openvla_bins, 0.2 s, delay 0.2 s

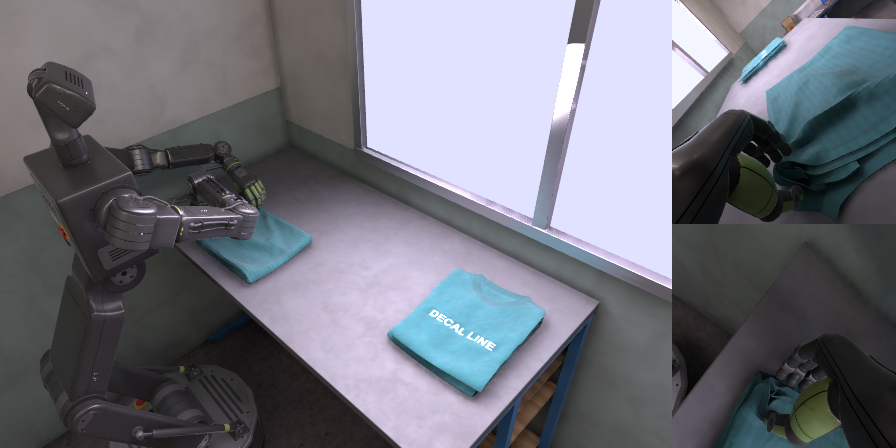R -450 27 1722, 23 87 44, -64 -20 74, 36, tips 15 21 124, 21 72 126, 4 72 125, -13 73 122, -27 75 109. L -304 -68 1825, 29 87 39, -63 -14 77, 35, tips 15 -22 124, 21 -72 125, 4 -72 125, -12 -73 122, -28 -74 109. Base. Camera 1061, -7 -80 -60

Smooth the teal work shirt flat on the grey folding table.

123 126 133 136 123 133 96 128 128 128 128 128 128 128 128 128 128 128 128 128 128 128 122 124 133 136 123 133 93 128 128 128 128 128 128 128 128 128 128 128 128 128 128 128 128 128 128
